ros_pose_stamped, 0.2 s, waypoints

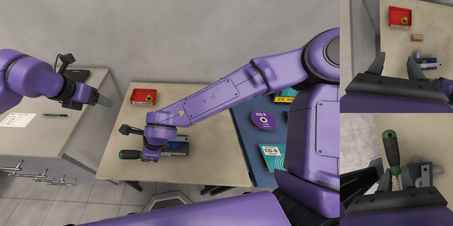R 302 50 114, 5 31 -95, 99 -15 0, 27. L 466 188 242, 41 -27 -87, -37 -92 11, 60. Base. Head -8 52. Camera 124 -11 576, 61 -9 -79, -15 -99 0
right_pose: {position: {x: 0.3017, y: 0.0500, z: 0.1138}, orientation: {x: -0.748, y: -0.644, z: -0.121, w: 0.103}}
right_gripper: {position: 0.0268}
left_pose: {position: {x: 0.4655, y: 0.1884, z: 0.2417}, orientation: {x: 0.952, y: -0.169, z: 0.233, w: 0.101}}
left_gripper: {position: 0.0604}
base: {forward: 0.0000, left: 0.0000, turn_left: 0.000}
head: {pan: -0.146, tilt: 0.908}

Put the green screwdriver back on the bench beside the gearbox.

right_pose: {position: {x: 0.2881, y: 0.0764, z: 0.0577}, orientation: {x: -0.759, y: -0.631, z: -0.126, w: 0.102}}
right_gripper: {position: 0.0170}
left_pose: {position: {x: 0.4623, y: 0.2243, z: 0.2500}, orientation: {x: 0.977, y: -0.117, z: 0.176, w: 0.035}}
